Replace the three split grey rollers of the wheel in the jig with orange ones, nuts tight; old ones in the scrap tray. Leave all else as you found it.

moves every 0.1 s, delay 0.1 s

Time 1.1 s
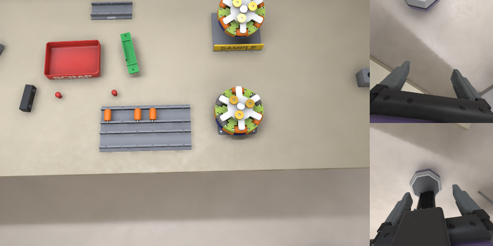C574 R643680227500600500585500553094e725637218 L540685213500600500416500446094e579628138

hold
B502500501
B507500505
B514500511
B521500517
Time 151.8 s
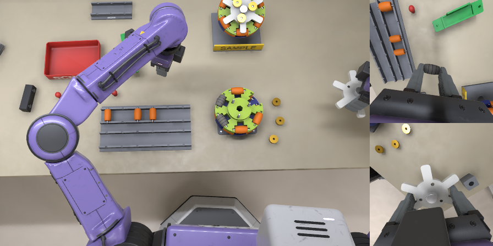C574 R610704326500600500546500589082e652668256 L475712352489599504540500592035e428661285

L427501520502527504500e469521484
L428500520503527504500e472522485
L428500521503527503500
L428500520503528503500
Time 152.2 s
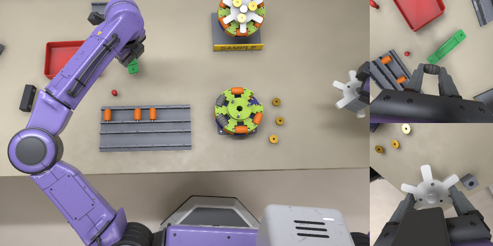C574 R610704326500600500546500589082e652668256 L453712359488599510565500576035e420667281

L428501520503528503500
L429500520504527503500
L429500521504527502500
L429501521505528502500e494513498
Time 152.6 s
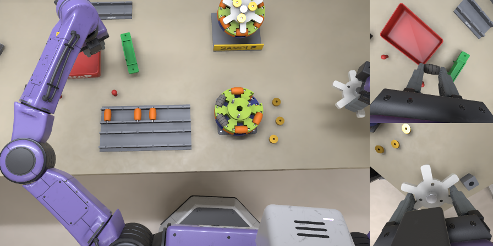C574 R610704326500600500546500589082e652668256 L425712367491598518589500546035e413673276

L431504521505528501500e499514503
L440517518504524501500
L452531514503518501500
L471537509503511501500
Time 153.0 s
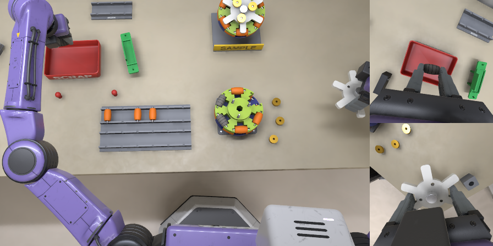C574 R610704326500600500546500589082e652668256 L405715373496597523598499520035e413677277

L487532504502505501500
L497520501
hold
hold
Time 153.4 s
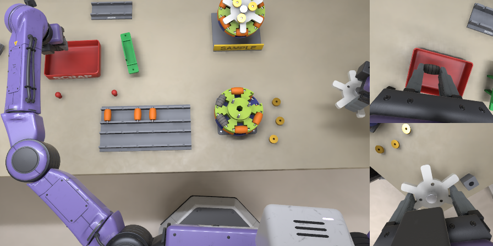C574 R610704326500600500546500589082e652667256 L399726374497597525599500513035e412682278

hold
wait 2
L503508500
L504517501
L504525500499501500500
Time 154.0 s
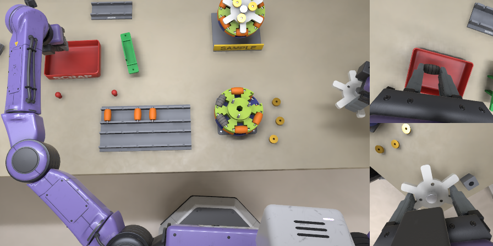C574 R610704326500600500546500589082e652667256 L399726374497597525599500513035e412682278

L502528500
L501524500
L500518500
L500509500
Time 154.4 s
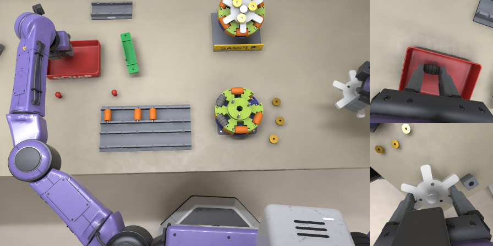C574 R610704326500600500546500589082e652667256 L401736374497597524599500512035e412684278

hold
hold
hold
L500501500500500500514
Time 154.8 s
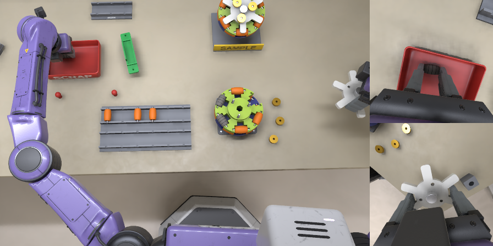C574 R610704326500600500546500589082e652667256 L401737375497597525599500512035e412685277

L500501500500500500512
hold
hold
hold
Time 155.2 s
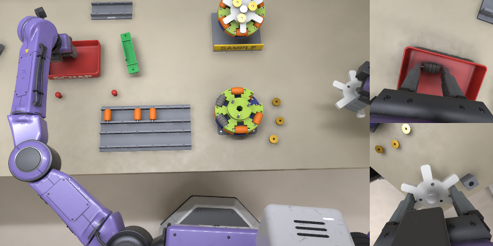C574 R610704326500600500546500589082e652668256 L400738375497597525599500512047e412685277

L500490500
L500477500
L501459499e502490502
L502445497500499500500
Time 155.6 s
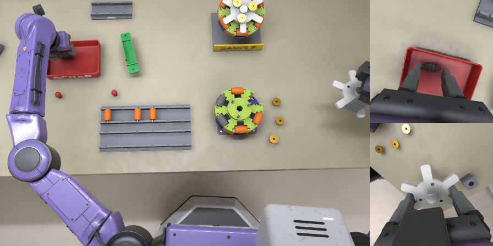C574 R610704326500600500546500589082e652668256 L401731375497597525599500512047e412683278

L509448486498489499500
L518461472496477499500
L528480457494465498500
L535492448493457497500
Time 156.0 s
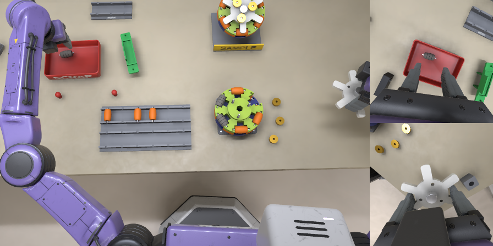C574 R610704326500600500546500589082e652668256 L405717369494597522596500528047e411679275

L539499442492453495500
L542501440492451494500
L543501440492451493500e487500476
L543501440493451492500
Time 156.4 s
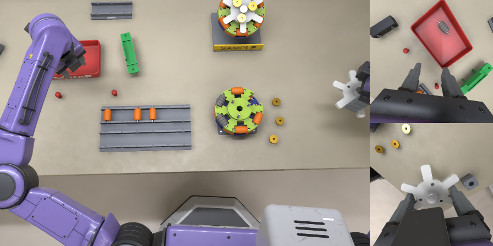C574 R610704326500600500546500589082e652668256 L420715346491599509560499580047e403676262

L542504443495452492500
L540507446496453492500
L533520456497462493500
L525534468497475494500
